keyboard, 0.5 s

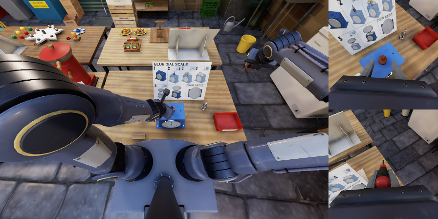R 464 402 485, 31 79 54, 88 -2 -47, 29. L 29 553 306, 39 78 49, 77 0 -63, 50. Base. Head 0 62. Camera 789, 0 88 47, 100 0 0

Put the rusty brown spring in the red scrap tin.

R> d1 x29 L> d18 f36 w22
